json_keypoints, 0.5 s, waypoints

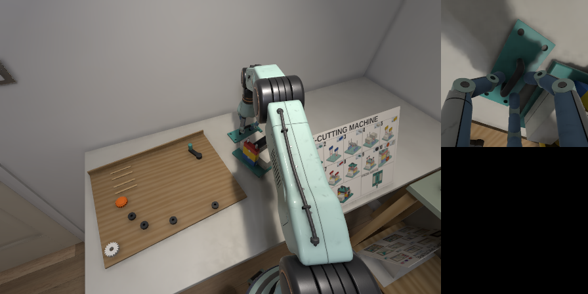R 529 -393 42, -1 0 -100, -99 16 1, 33, tips 0 -25 147, 21 12 146, -22 12 147. Base. Head -39 48. Camera 34 160 721, 52 -42 -74, -63 -78 0
{"arm": {"points": [530.4, -392.9, 162.0, 555.2, -396.8, 41.7, 502.8, -388.3, 42.3], "thumb": [0.0, -24.5, 146.8], "index": [21.0, 12.2, 146.3], "middle": [-21.5, 12.3, 146.6]}, "base": [0.0, 0.0, 0.000], "head": [-0.680, 0.838]}

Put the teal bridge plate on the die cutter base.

{"arm": {"points": [530.3, -392.9, 160.1, 550.0, -396.0, 39.9, 508.3, -389.3, 40.3], "thumb": [0.0, -17.4, 146.9], "index": [17.0, 10.2, 146.3], "middle": [-17.5, 10.3, 146.6]}, "base": [-0.2, 0.0, 0.000], "head": [-0.678, 0.838]}
